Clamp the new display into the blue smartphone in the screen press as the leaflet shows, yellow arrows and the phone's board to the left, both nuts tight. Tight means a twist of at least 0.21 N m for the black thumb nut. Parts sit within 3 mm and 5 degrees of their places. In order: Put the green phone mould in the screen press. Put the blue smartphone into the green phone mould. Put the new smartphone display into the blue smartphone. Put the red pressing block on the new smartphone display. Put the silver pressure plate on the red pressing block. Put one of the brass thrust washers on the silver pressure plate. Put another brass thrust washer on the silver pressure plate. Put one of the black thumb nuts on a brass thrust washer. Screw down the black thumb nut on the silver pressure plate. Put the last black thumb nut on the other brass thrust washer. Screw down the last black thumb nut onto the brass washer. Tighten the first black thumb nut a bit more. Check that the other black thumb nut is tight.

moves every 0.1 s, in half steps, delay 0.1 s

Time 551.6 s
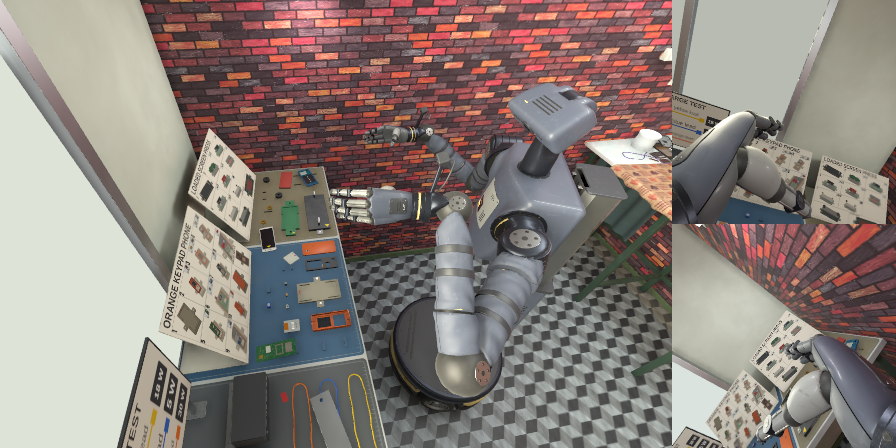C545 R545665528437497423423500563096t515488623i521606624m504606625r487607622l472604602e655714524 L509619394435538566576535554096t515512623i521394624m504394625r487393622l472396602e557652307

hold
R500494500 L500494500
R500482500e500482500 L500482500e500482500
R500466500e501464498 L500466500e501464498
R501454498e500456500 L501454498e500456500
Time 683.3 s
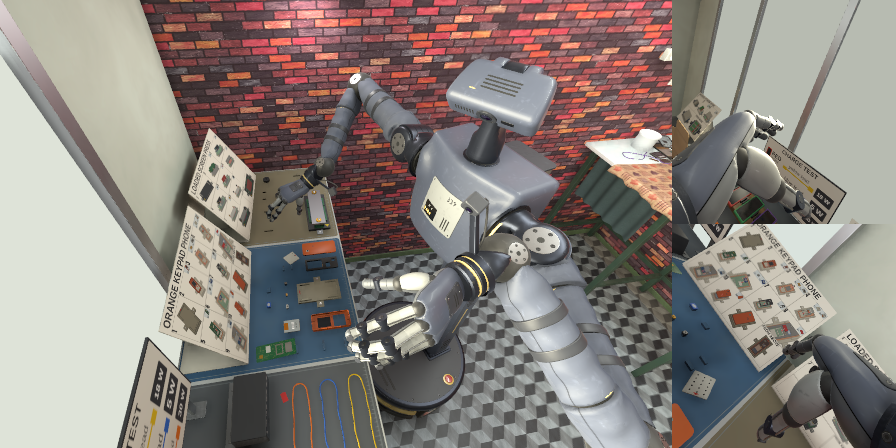C545 R451694454461592493421463450096t515488623i524604625m506606625r490540566l478539559e522620532 L507598309408538511525535590096t515512623i521394624m504394625r487393622l472396602e599631271

R437414461493526519500
R450418474495524511500e484574488
R465424485496522505500e486570487
R481436498496522498500e490572484
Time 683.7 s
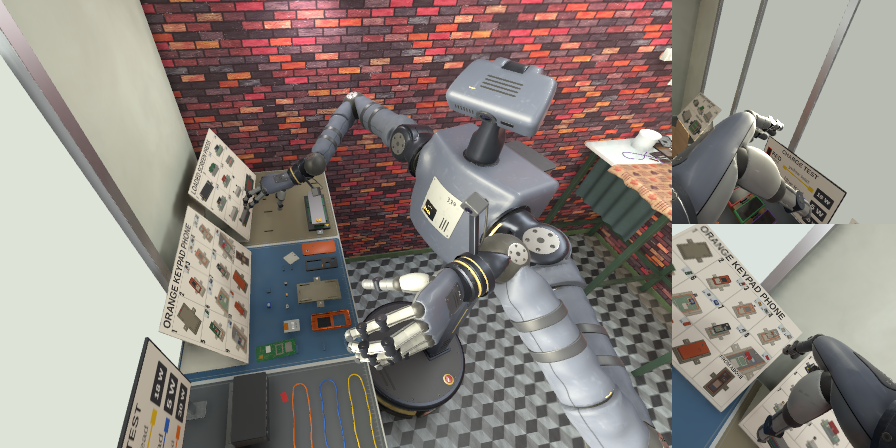C545 R440678448453588496418455465096t515488623i524604625m506606625r490540566l478539559e519633531 L507598309408538511525535590096t515512623i521394624m504394625r487393622l472396602e599632271

R492442503496518494500e490568480
R503456508497512488500e495562482
R510464511498508486500e496554480
R516474512498504486500e500548482
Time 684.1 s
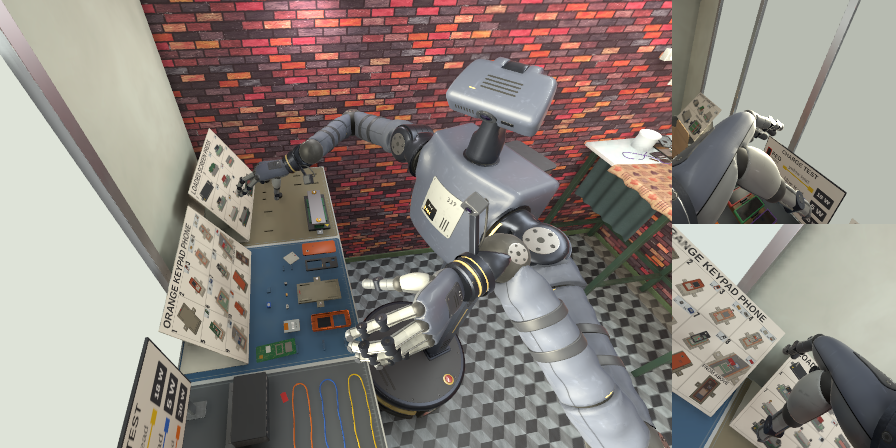C545 R440667449459591499412460476096t515488623i524604625m506606625r490540566l478539559e517647527 L507598309408538511525535590096t515512623i521394624m504394625r487393622l472396602e599632271

R517480511498502486500e499540484
R515486510499500488500e498530486
R510490507499500493500e498520490
R505494503e498512495
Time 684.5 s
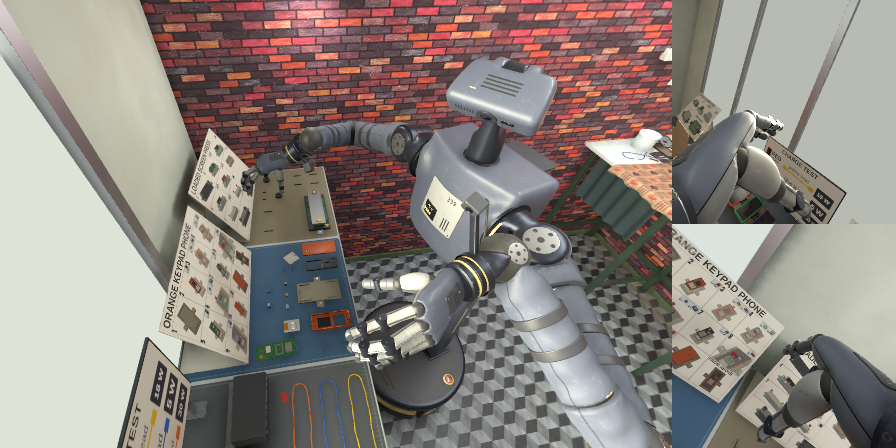C545 R443663451468595498408468478096t515488623i524604625m506606625r490540566l478539559e517656523 L507598309408538511525535590096t515512623i521394624m504394625r487393622l472396602e599631271

R502496501e499504497
hold
hold
hold
R501508516503498499500t500508501i500492500m500492500
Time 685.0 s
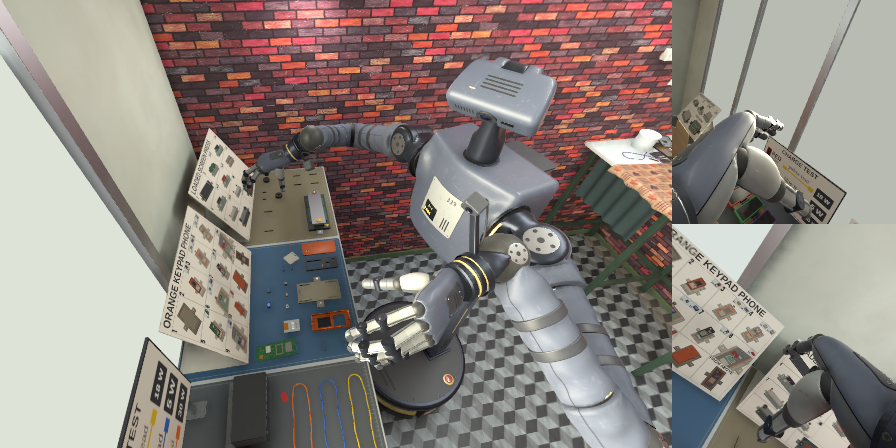C545 R444662451468595498408469478096t515488623i524604625m506606625r490540566l478539559e517657523 L507598309408538511525535590096t515512623i521394624m504394625r487393622l472396602e599632271

R501516534505494498500t500511501i500488500m500488500
R502522550507492499500t500514501i500489500m500488500
R503528563509490500500t500512500i500489500m500488500
R503538577509488500500t500512500i500488500m500488500
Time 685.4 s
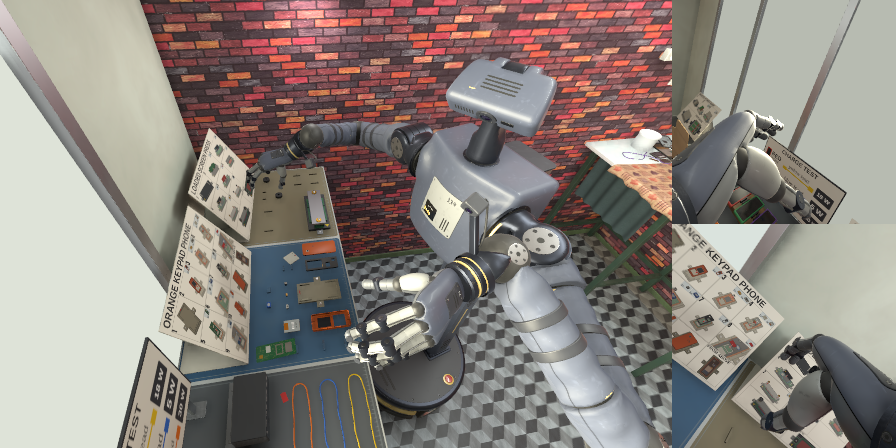C545 R444666460469595501409470472076t515501624i524591625m506594625r490540566l478539559e524658526 L507598309408538511525535590096t515512623i521394624m504394625r487393622l472396602e599632271

R502544583512486499500t500513500i500488500m500488500
R502546583512486499500t500511500i500495500m500489500
R502550583512488499500t500503500i500495500m500495500
R503554581512488499500t500502500m500496500
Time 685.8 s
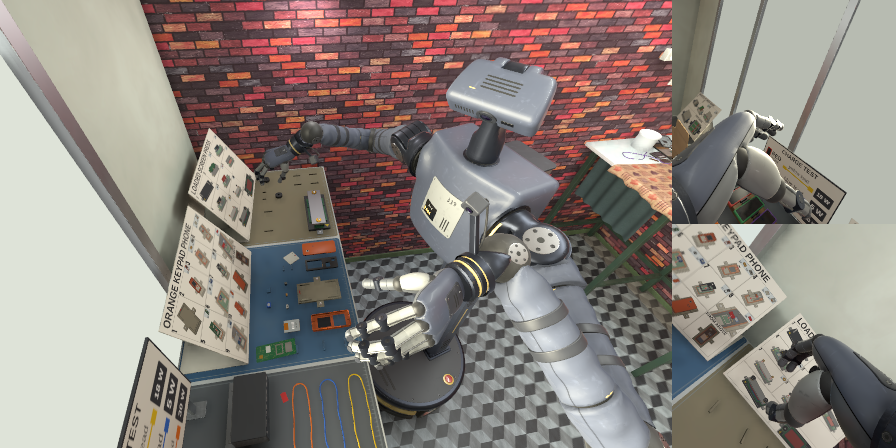C545 R444676478469595505412473461048t515516624i524579625m506579626r490540566l478539559e539666527 L507598309408538511525535590096t515512623i521394624m504394625r487393622l472396602e599632271

R503556577512488497500i500499500
R502560574512488497500t501506499i500497499m500496499r500500498l501500498
R502562574510488498500t500501500i500499500m500499500r500499500l501500500
R503564572510490498500t500505500i500497500m500497500r500500499l500500499
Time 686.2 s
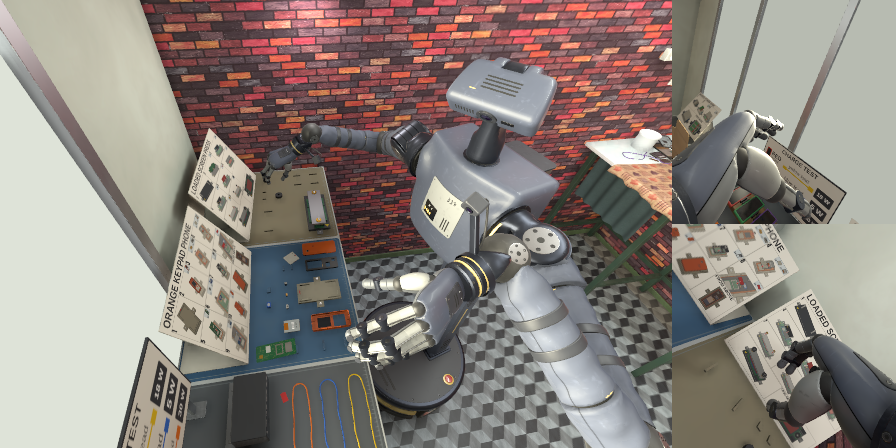C545 R445691497470595510416479449041t515519624i524575625m506575625r490540565l479539558e552669527 L507598309408538511525535590096t515512623i521394624m504394625r487393622l472396602e599632271

R502566570510490498500t500499500i500501500m500501500r500500501l500500501
R503568568510488498500t500499500i500501500
R504566566510488498500
R503558557509492500500
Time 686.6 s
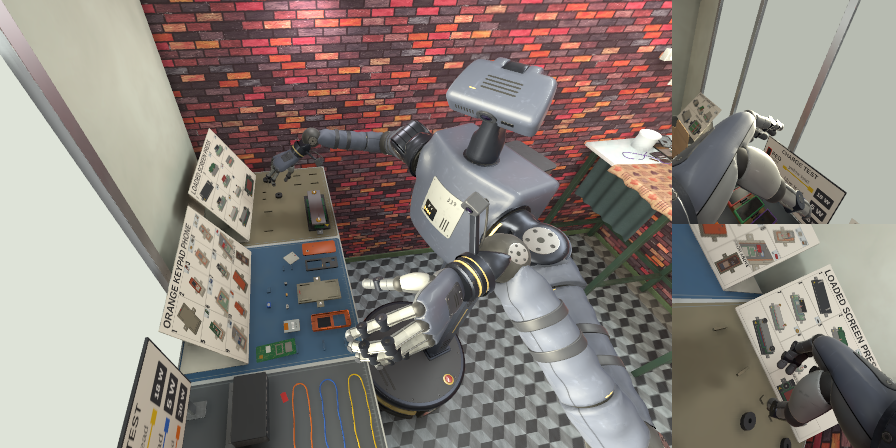C545 R445704511470594514420484442042t515519624i524576625m506575625r490540566l479539559e555669528 L507598309408538511525535590096t515512623i521394624m504394625r487393622l472396602e599632271

R502548546507494499500
R500534533506494501500
R500522522504496500500
R502512510
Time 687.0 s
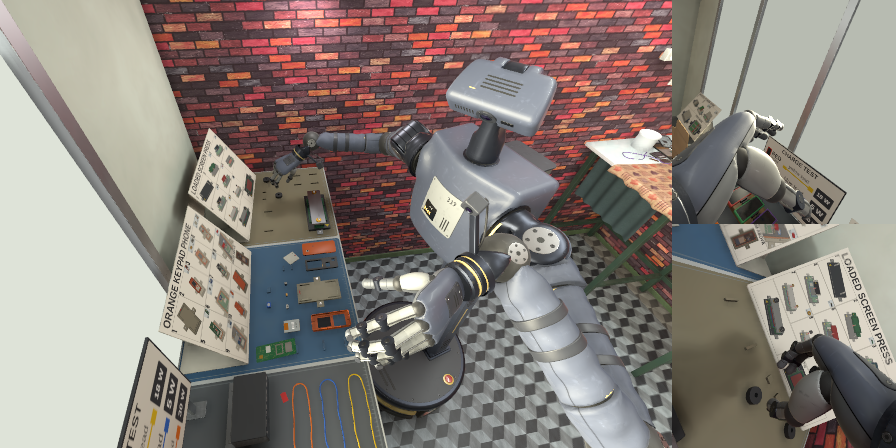C545 R446714521470594517423487437043t515518624i524576625m506576625r490540566l479539559e556670527 L507598309408538511525535590096t515512623i521394624m504394625r487393622l472396602e599632271

hold
hold
hold
R494508504496500494500
R488516507493500488500
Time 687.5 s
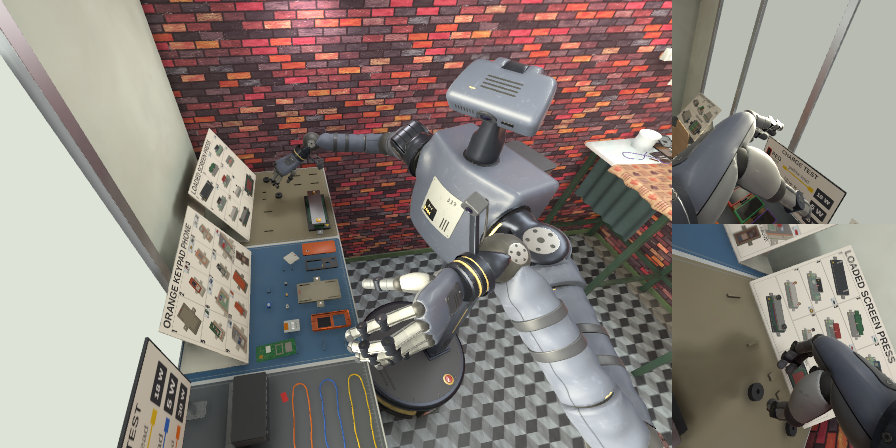C545 R446714521470594517423487437043t515518624i524576625m506576625r490540566l479539559e554670527 L507598309408538511525535590096t515512623i521394624m504394625r487393622l472396602e599632271

R482520509491500482500
R480524508488500479500
R478528509484500477500
R477532511484500474500
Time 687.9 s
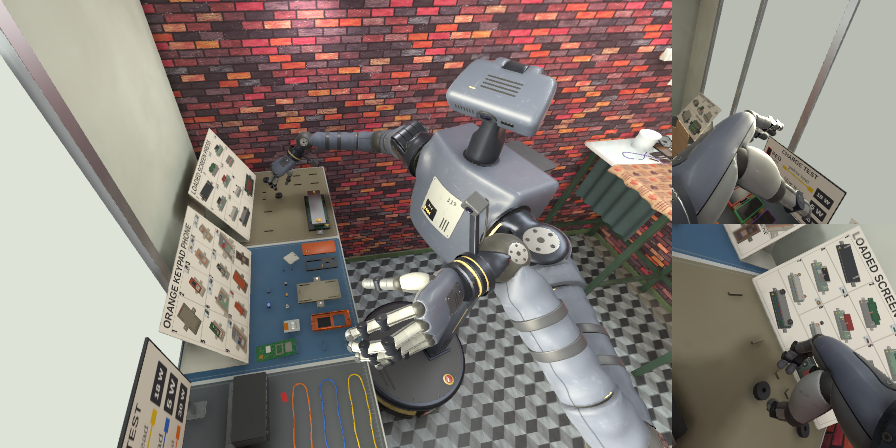C545 R443719523482598511422493438043t515518624i524576625m506576625r490540566l479539559e546667528 L507598309408538511525535590096t515512623i521394624m504394625r487393622l472396602e599632271

R479536512486500478500
R484538510490500484500
R493540505495500491500
R497538501
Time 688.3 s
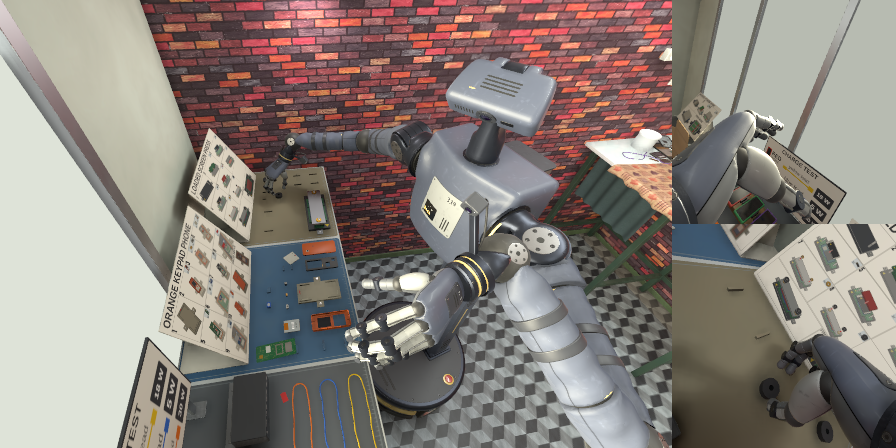C545 R439727525499600500421499438043t515518624i524576625m506576625r490540566l479539559e532666525 L507598309408538511525535590096t515512623i521394624m504394625r487393622l472396602e599632271

R501530498
R500518500
hold
hold
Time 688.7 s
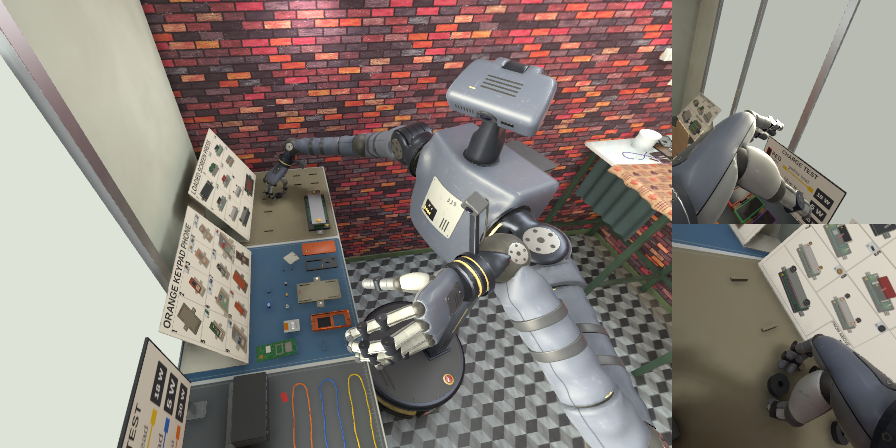C545 R438733525500600500421500438043t515518624i524576625m506576625r490540566l479539559e530669522 L507598309408538511525535590096t515512623i521394624m504394625r487393622l472396602e599632271

hold
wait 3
R502500501
hold
hold
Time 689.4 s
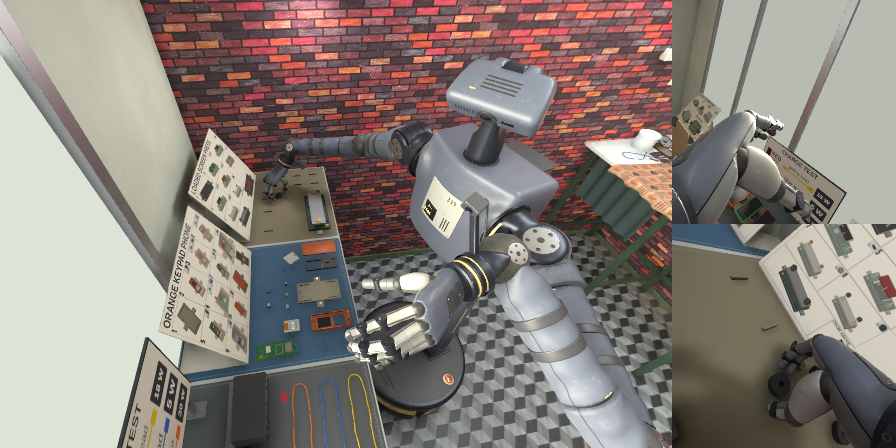C545 R438734525500600500421500438043t515518624i524576625m506576625r490540566l479539559e530669522 L507598309408538511525535590096t515512623i521394624m504394625r487393622l472396602e599632271

hold
Rt500505500i500495500m500496500
hold
Ri500495500m500496500
Rt500504500i500495500m500496500
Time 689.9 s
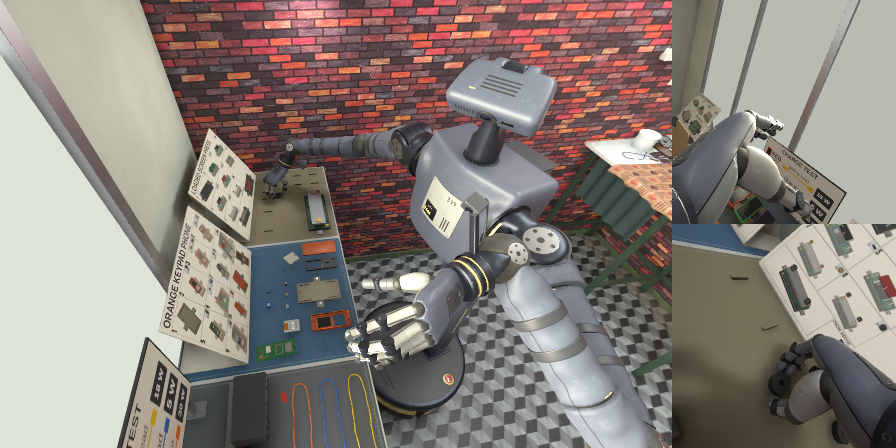C545 R439734525500600500421500438034t515523624i524571625m506572625r490540566l479539559e530669522 L507598309408538511525535590096t515512623i521394624m504394625r487393622l472396602e599632271

Ri500496500m500496500
Rt500504500i500495500m500496500
Rt500504500i500495500m500496500
Rt500499500i500501500m500496500
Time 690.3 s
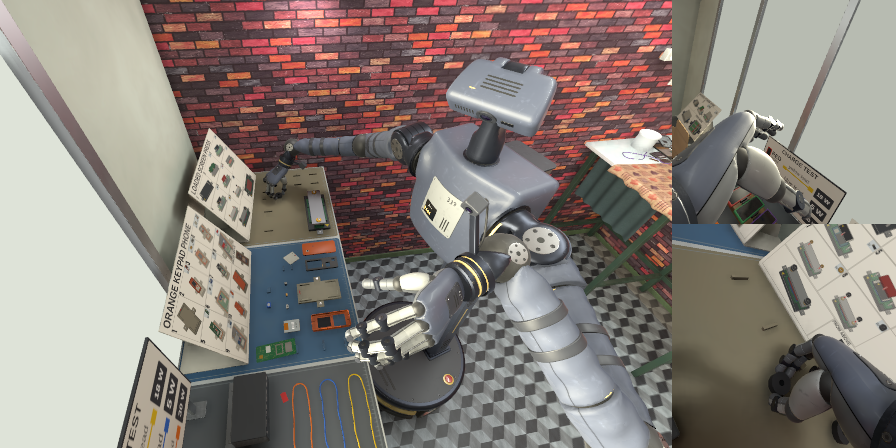C545 R439734525500600500421500438027t515525624i524567626m506568625r490540566l479539559e530669522 L507598309408538511525535590096t515512623i521394624m504394625r487393622l472396602e599632271

Rt500499500i500501500m500498500
Rt500506499i500497499
Rt501511498i499494499m500498499r500500497l500500498
Rt500507498i500496499m500499499l501500497
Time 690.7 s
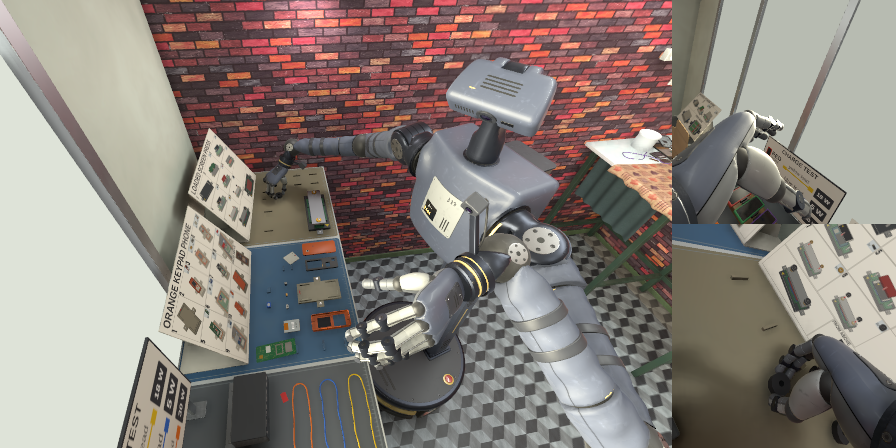C545 R439734525500600500421500438025t515526624i524566625m506566625r490540565l479539559e530669522 L507598309408538511525535590096t515512623i521394624m504394625r487393622l472396602e599632271

Rt500507499m500498499r500500497
Rt500507499i499496499m500497499r500500497l501501498
R500496500t501508498r500500497l500500498
R500490500t501509498i499495499m500496499r500500497l500500498
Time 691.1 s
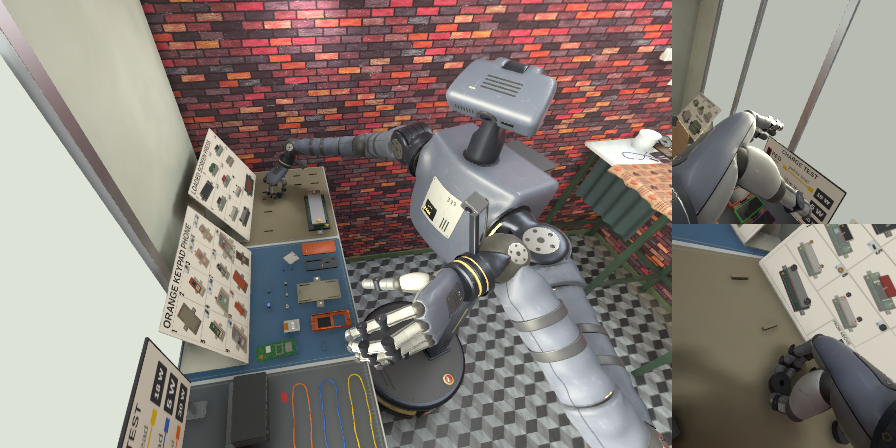C545 R439734525500600500421500438025t515526625i524566625m506567625r490540562l479540556e530669522 L507598309408538511525535590096t515512623i521394624m504394625r487393622l472396602e599632271

R500480500r500500497l500500498
R500468500
R500452500r500501498l500501498
R502438501e511466523
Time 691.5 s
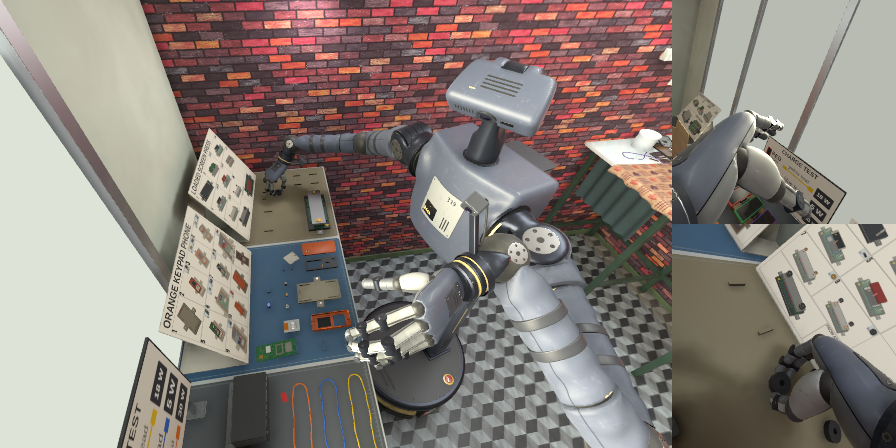C545 R439728525500600500421500438024t515527624i524566625m506566625r490540559l479540553e531667524 L507598309408538511525535590096t515512623i521394624m504394625r487393622l472396602e599632271

R514432498500496500500
R536432495501486503500r500501499l500501499
R559446493503478504500
R577466493503472504500t502510498i499494499m500495498r500501499l500501499
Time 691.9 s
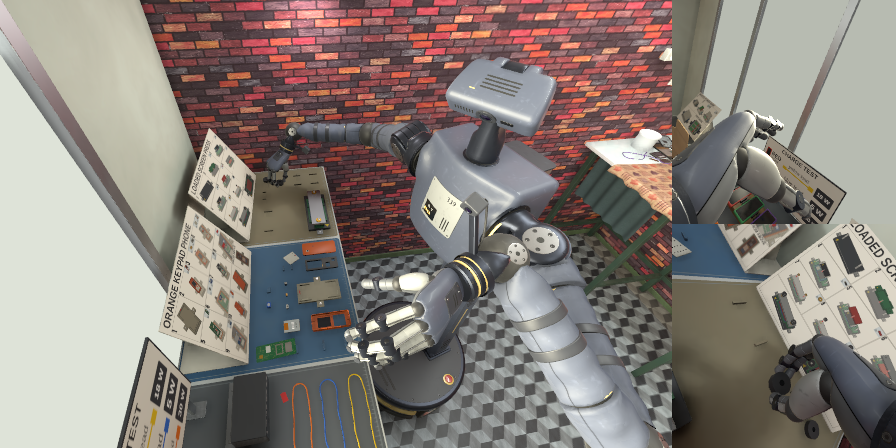C545 R444714524498600501426499433024t515527624i524566625m506566625r490541557l478541552e536661529 L507598309408538511525535590096t515512623i521394624m504394625r487393622l472396602e599631271

R584484492502468501500t502511498r499501499
R587496491501468498500t502512497i499493498m500494498
R585504490499468497500t501512497r500501499
R580512490498468495500
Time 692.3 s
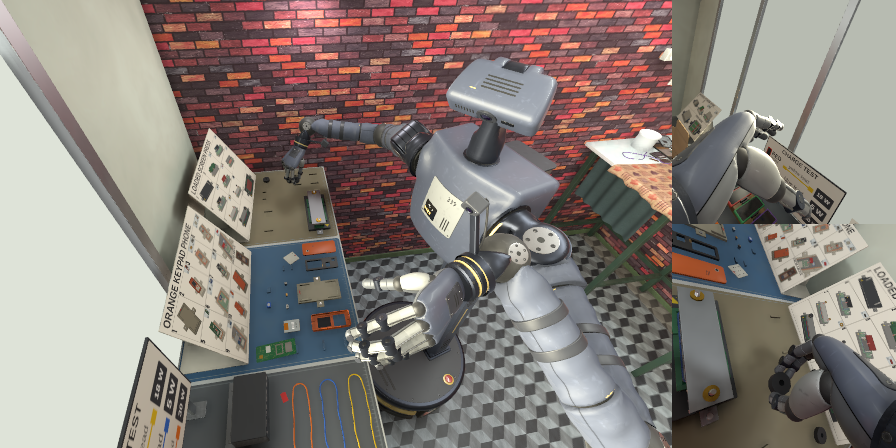C545 R462710523496600502443500418024t516527624i524565626m506566625r490542556l478542551e550663531 L507598309408538511525535590096t515512623i521394624m504394625r487393622l472396602e599631271

R570520494498472495500
R556526494498478495500
R540528495497484496500e519502498
R523528498497492496500
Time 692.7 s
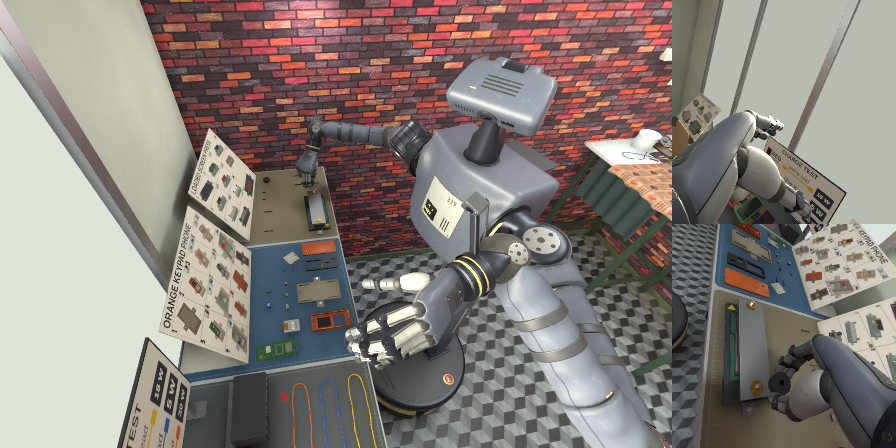C545 R476715521499600501460500408024t515527624i524565625m506566625r490543556l478542551e559665530 L507598309408538511525535590096t515512623i521394624m504394625r487393622l472396602e599631271

R512520499499496497500
hold
R500502500
hold
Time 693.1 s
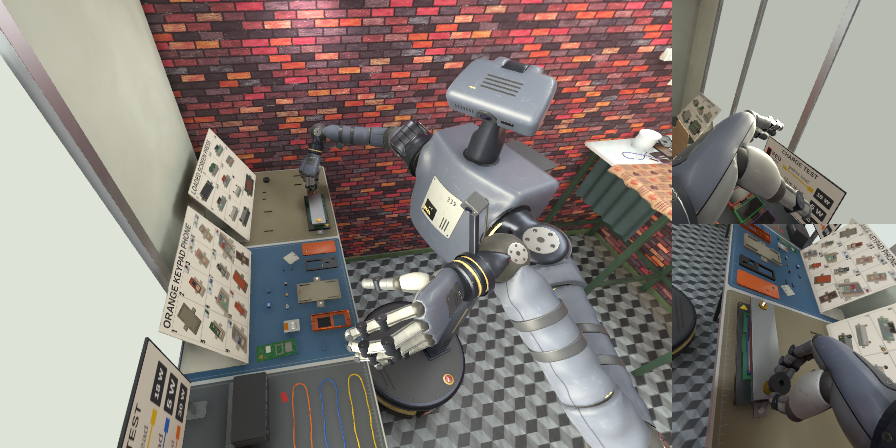C545 R479718521500600500463500407024t515527624i524565625m506566625r490543556l478542551e561665530 L507598309408538511525535590096t515512623i521394624m504394625r487393622l472396602e599631271

hold
R500502500
R500504500
R500508500
R498510499
R498510499
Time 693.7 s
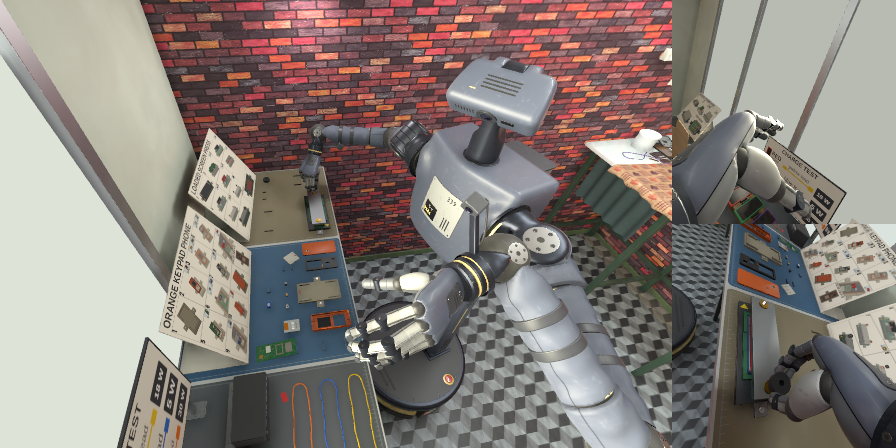C545 R479719521500600500463500407024t515527624i524565625m506566625r490543556l478542551e560666530 L507598309408538511525535590096t515512623i521394624m504394625r487393622l472396602e599631271

R500508500
R502508501
R502508501
hold
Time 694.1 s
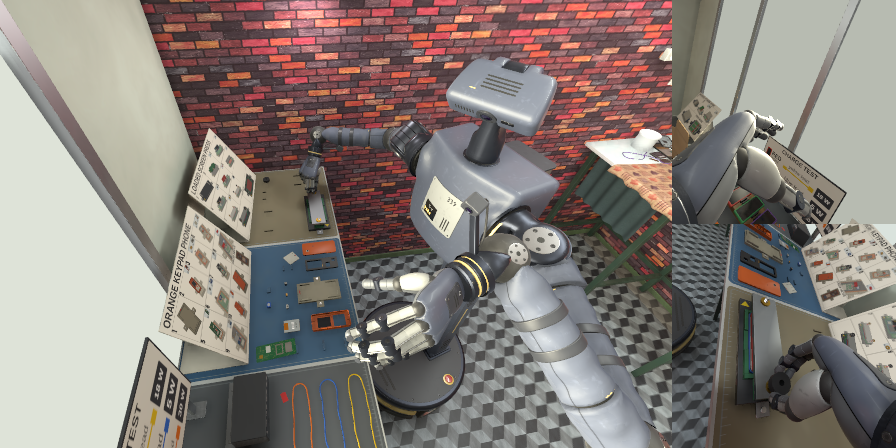C545 R478721521500600500463500407024t516527624i524565625m506566625r490543556l478542551e560666529 L507598309408538511525535590096t515512623i521394624m504394625r487393622l472396602e599631271

hold
R500500500500544500500t500513497i499492498
R500500500500588500500t501515496m499493497
R502500501499602502500t501516496
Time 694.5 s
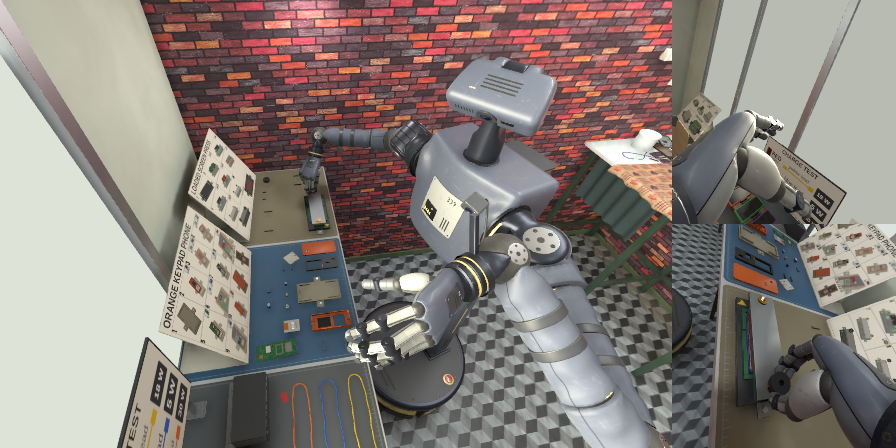C545 R478722521501600500451500413024t515527624i524565625m507566625r490543556l478542551e563668528 L507598309408538511525535590096t515512623i521394624m504394625r487393622l472396602e599631271

R502500501500602500500
R500500500500602500500i498492498
R500500500502600501500
R500500500502600501500e520564436
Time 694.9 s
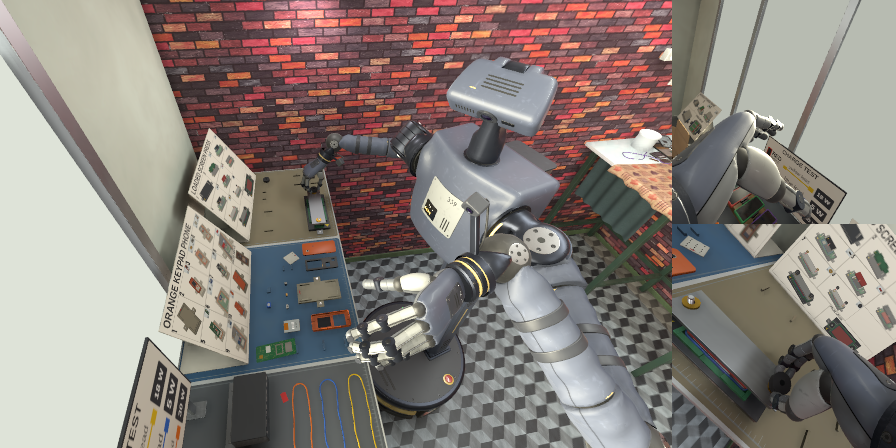C545 R479722521501600500404501472023t514528624i524565625m506566625r490543556l478542551e579674521 L507598309408538511525535590096t515512623i521394624m504394625r487393622l472396602e599631271

R499500502499598502500
R499498502501564503500
R499498502502524501500
hold
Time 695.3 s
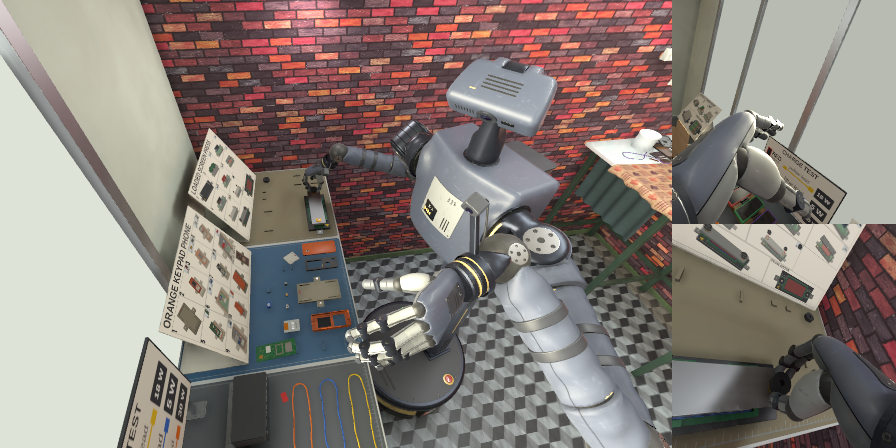C545 R479722521499600499407500536023t515527624i524565625m506566625r490543556l478542551e581687507 L507598309408538511525535590096t515512623i521394624m504394625r487393622l472396602e599631271

hold
Rt502512497i499493498m500494498
Rt500505499i500497499m500498499
Rt500499500i500501500m500501500
Rt500498500i500502500m500502500
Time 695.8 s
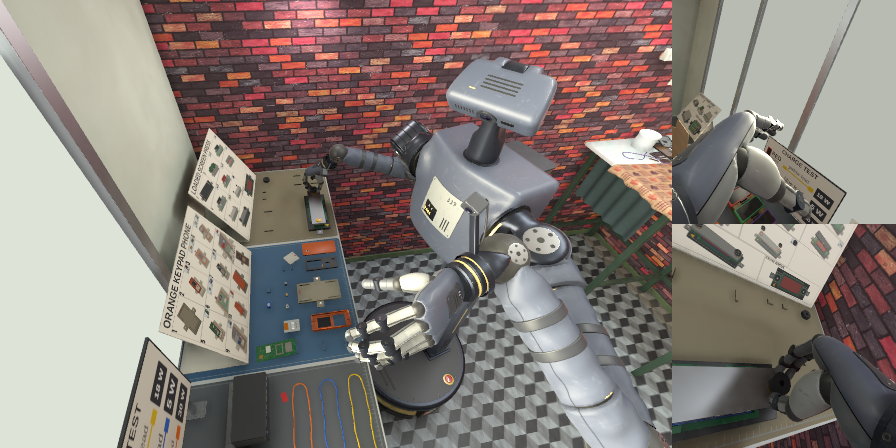C545 R479721521499600500407500538027t515525625i524567626m506567625r490543556l478542551e580687507 L507598309408538511525535590096t515512623i521394624m504394625r487393622l472396602e599631271

Rt500497500i500503500m500503500
Rt500497500i500504500m500504500
Rt500493500i500508500m500508500r500498503l500499501
Rm500506500r500498506l501498505
Rt500496500r500498506l500499504
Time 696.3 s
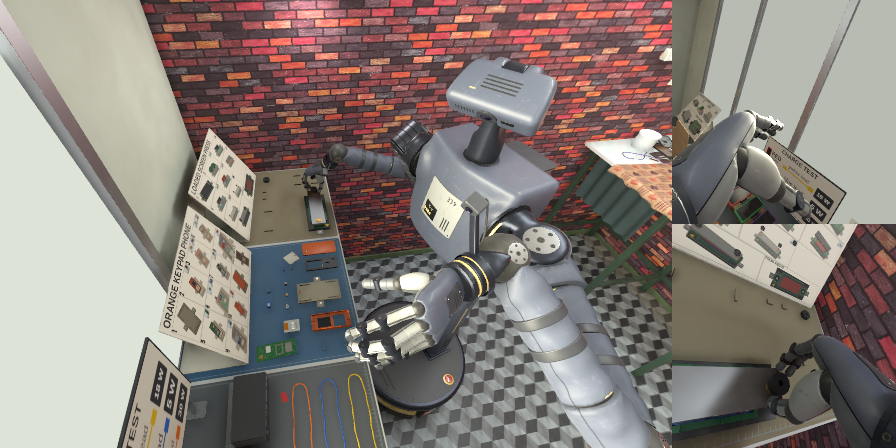C545 R479721521499600500407500538041t515519625i524574626m506575625r490541559l478540553e580687507 L507598309408538511525535590096t515512623i521394624m504394625r487393622l472396602e599631271

Rr500500503l501498504
R499500497r500500502l501498503
R494500486r500500502l501499503
R492498471501500498500
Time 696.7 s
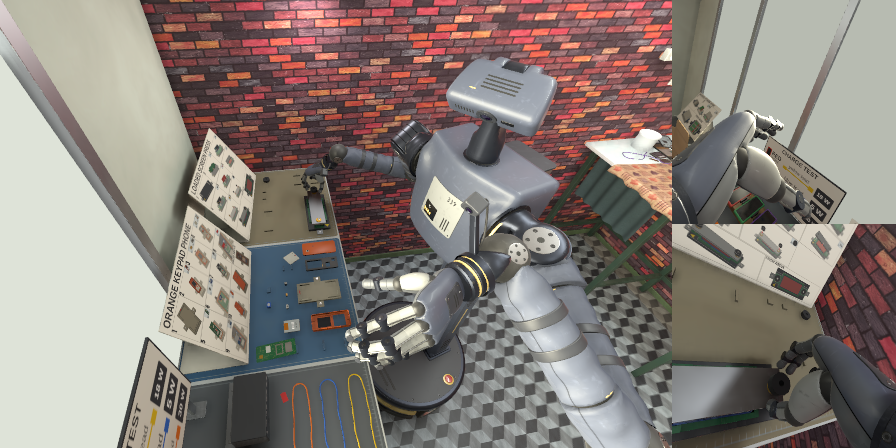C545 R478721520500600500407500538043t515517625i524575626m506576625r490540563l479538557e580687507 L507598309408538511525535590096t515512623i521394624m504394625r487393622l472396602e599631271

R507496463r500500502
R525498461r500500502l500500501
R524500487
R509500518m501498500
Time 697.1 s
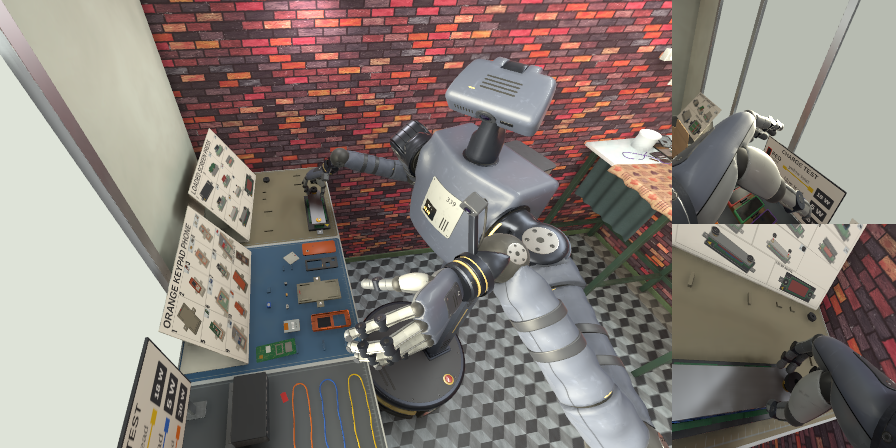C545 R481721513500600500407500537045t515517625i524576626m506580626r490540565l479538559e583688504 L507598309408538511525535590096t515512623i521394624m504394625r487393622l472396602e599631271

R506502534l500501501
R512502539m499495500
R518502537m498493499 L500498504
R521500535m498491499
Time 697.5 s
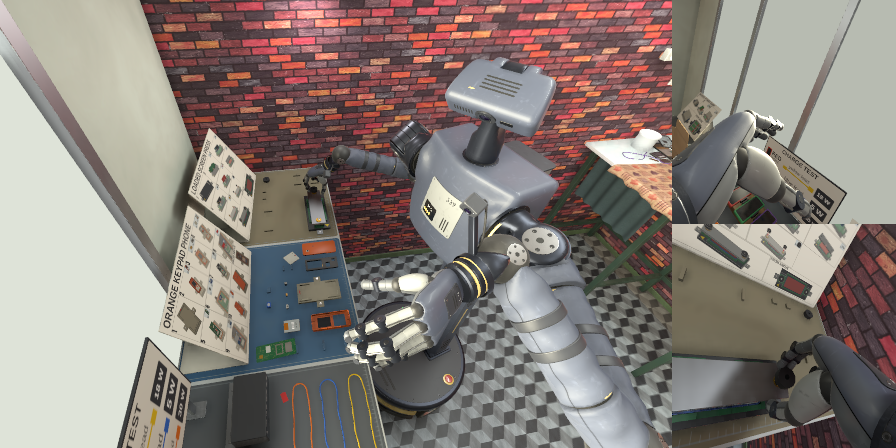C545 R482721519500600500407500537047t515517625i525577626m507581626r490540566l479539560e583687506 L507598309408538511525535590096t515512623i521394624m504394625r487393622l472396602e599631271

R525500530m499492498
R525502526i498493499m500498499
R498502517i498490499m500502500
R464500500i498490499m500503501 L504500500
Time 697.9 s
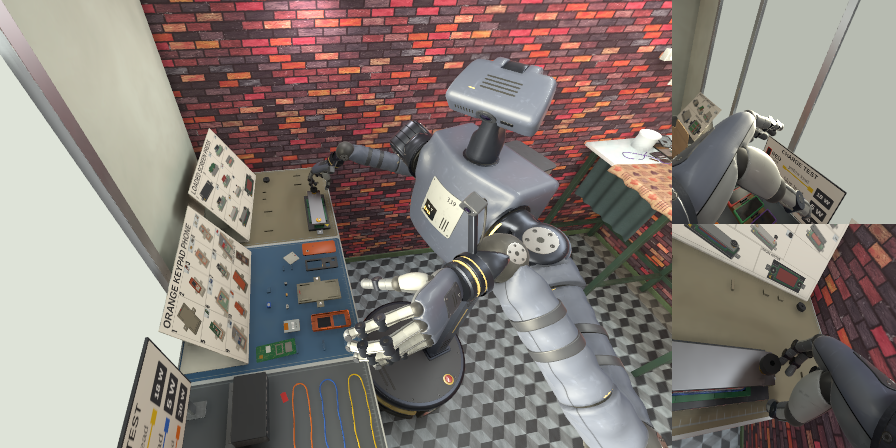C545 R486721525500600500407500538044t515517625i524580625m506573625r490540566l479539560e587684507 L507598309408538511525535590096t515512623i521394624m504394625r487393622l472396602e598632271

R452500470i499493500
R463500447i500500501m500501500
R495500442i501503501
R524498454
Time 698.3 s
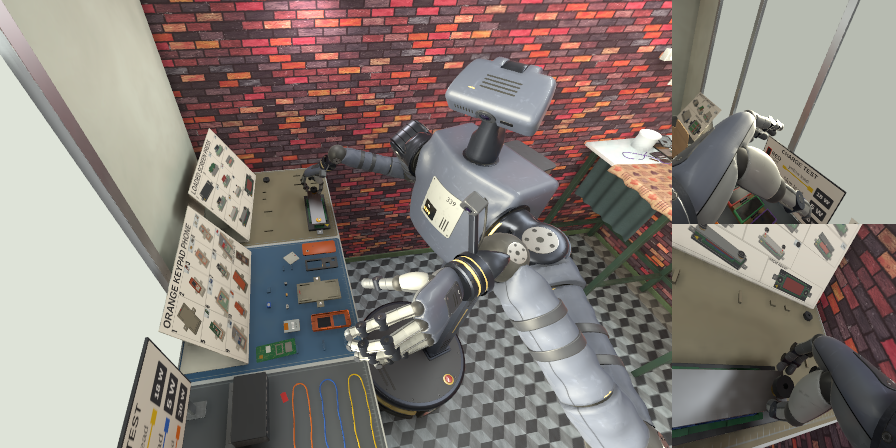C545 R477721517500600500407500538042t515517625i523573626m506575625r490540566l479539560e579688507 L507598309408538511525535590096t515512623i521394624m504394625r487393622l472396602e599631271

R527498486
R511500519
R505502536
R509502540m498495499
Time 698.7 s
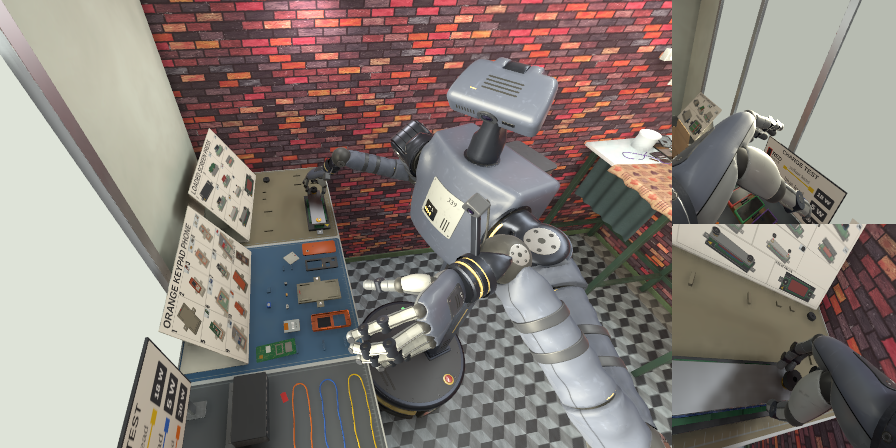C545 R481721515500600500407500537045t515517625i524575626m508580626r490540566l479539560e583688505 L507598308408538511525535590096t515512623i521394624m504394625r487393622l472396602e599631271

R518502537m498493499 L500498504
R521500535m499492499
R527500531i499497499m500493499
R527502526i498493499m500498500
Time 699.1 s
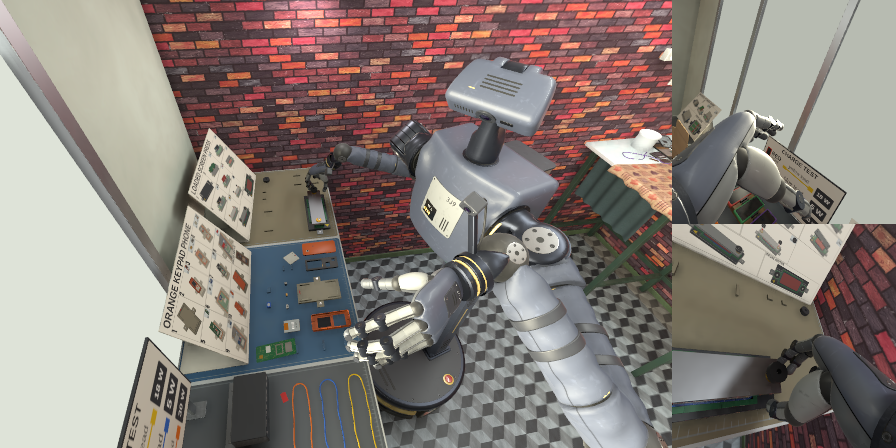C545 R483721522500600500407500537046t515517625i525582626m506574625r490540566l479539560e585686507 L507598309408538511525535590096t515512623i521394624m504394625r487393622l472396602e598632271

R497502516i498490498m500502500
R462500500i499490499 L503498499
R452500470
R463500447i500501500m500501500
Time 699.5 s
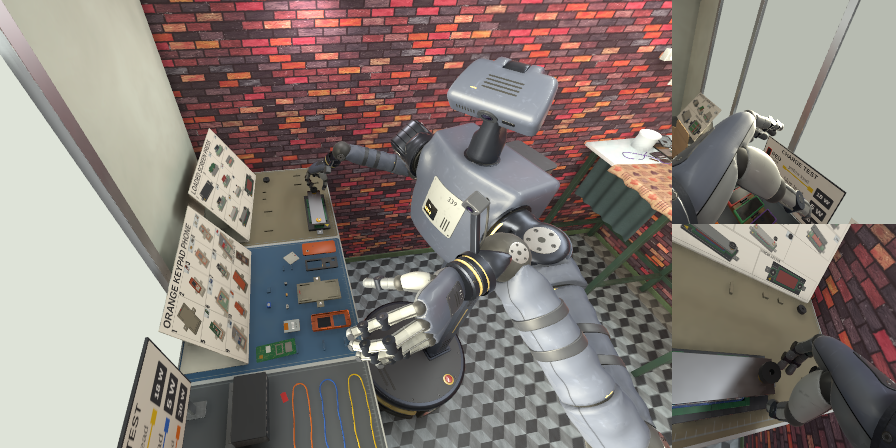C545 R481721524500600500407500538042t515517625i523573625m506575625r490540566l479539560e583685508 L507598309408538511525535590096t515512623i521394624m504394625r487393622l472396602e598631271

R497498443i500503501
R526498455e526504484
R527500486e525494494
R509500518 L504500502
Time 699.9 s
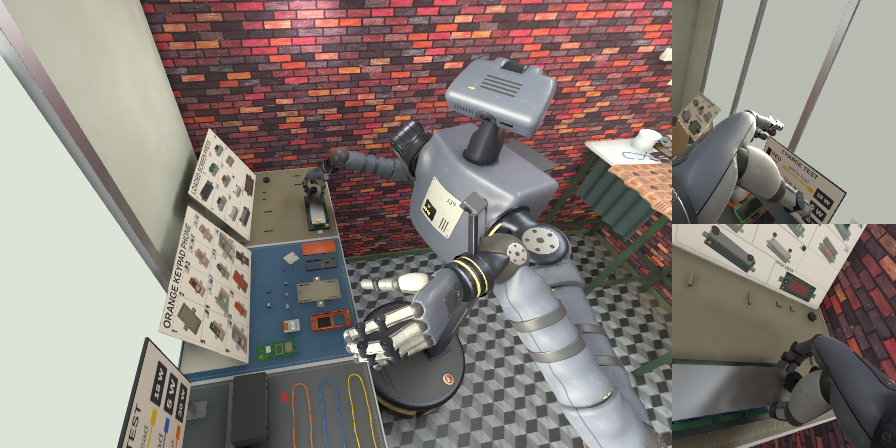C545 R481721513500600500407500537045t515517625i523575626m507580626r490540566l479539560e583688505 L507598309408538511525535590096t515512623i521394624m504394625r487393622l472396602e599632271

R504502533
R509502540m499495500
R518502540m499493499 L501498503
R521500535m499492499
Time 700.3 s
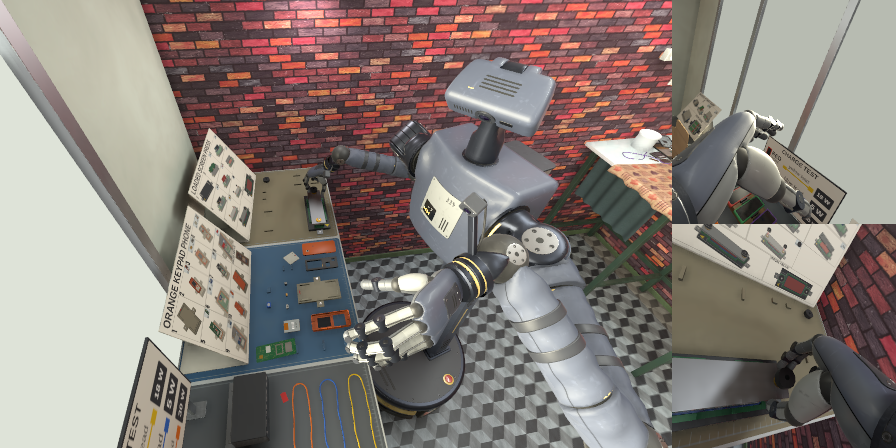C545 R481721519500600500407500537046t515517625i524577626m507580626r490540566l479539560e583686507 L507598309408538511525535590096t515512623i521394624m504394625r487393622l472396602e599632271

R525500530m499493498
R526502528i499493499m499497500
R498502517i499491499m500502501
R462500500i499491499 L503500499
